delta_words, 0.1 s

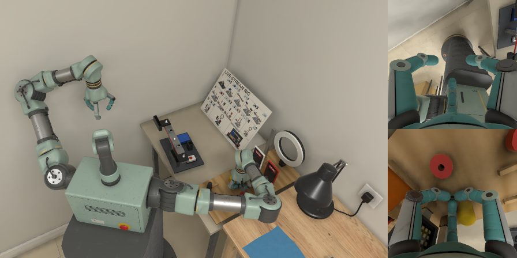R 299 1326 853, 5 100 3, -87 3 49, 10, tips 0 -13 133, 12 6 133, -11 6 133. L -360 978 993, 0 100 -1, 82 1 57, 59, tips 0 38 139, 32 -19 139, -32 -19 139. Base. Camera 1340, 4 73 68, 100 -6 0

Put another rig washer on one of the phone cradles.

R up 20 close 10t500503498i495497497m505497496 L right 0 open 1t500500500i500500500m500500500 B500500500
